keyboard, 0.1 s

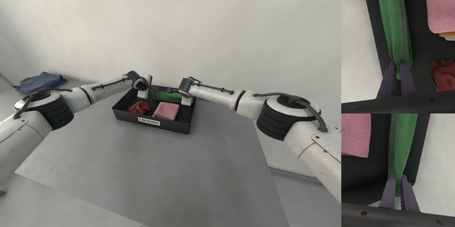R 116 412 593, 19 68 71, 18 -73 66, 11. L -112 412 656, 19 68 71, -18 73 -66, 10. Base. Head 6 43. Camera 512, 0 68 73, 100 0 0

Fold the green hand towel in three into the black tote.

R> a1 f6 s2 k1 x5 L> f6 s2 k1 x4
